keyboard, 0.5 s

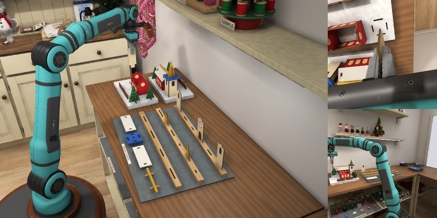R -197 678 1664, 0 100 -1, -43 1 90, 3. Base. Camera 893, -1 54 84, 100 2 0

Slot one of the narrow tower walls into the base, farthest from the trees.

> a5 f60 w9 e2 x3
